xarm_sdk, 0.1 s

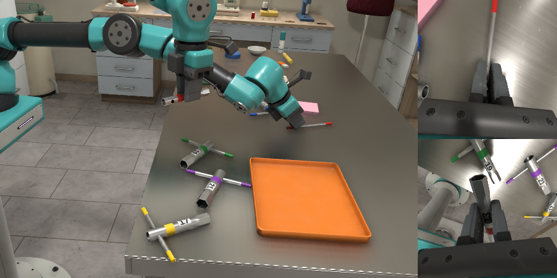R 700 -86 174, 0 -1 -100, 75 -66 1, 16. L 972 169 22, 59 29 -76, 44 -90 0, 7. Camera 847 -890 497, -10 88 -47, 99 15 6
right.set_servo_cartesian([700.4, -86.2, 174.3, 179.7, 0.2, 48.4])
right.set_gripper_position(142)
left.set_servo_cartesian([971.7, 168.6, 21.8, 179.9, -40.9, 26.1])
left.set_gripper_position(64)

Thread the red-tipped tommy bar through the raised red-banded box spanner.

right.set_servo_cartesian([700.4, -86.1, 174.5, 179.7, 0.2, 48.4])
right.set_gripper_position(3)
left.set_servo_cartesian([970.7, 168.8, 27.8, 180.0, -41.0, 26.0])
left.set_gripper_position(0)
